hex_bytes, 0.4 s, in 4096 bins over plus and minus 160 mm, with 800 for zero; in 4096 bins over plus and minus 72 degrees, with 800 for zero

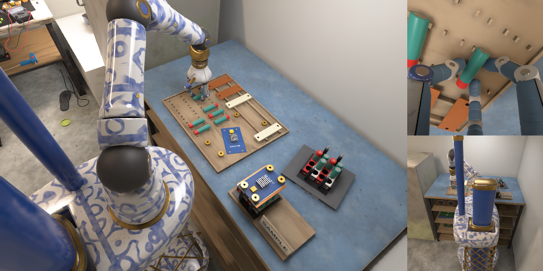R -5 724 775, 0 100 -1, -55 0 84, 29, tips 0 -23 147, 19 11 146, -19 11 146. Base. Camera 1597, 1 79 61, 100 -2 0

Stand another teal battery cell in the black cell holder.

800805805800800800EF280080C7F57B97D37FE84D7D1804800800800
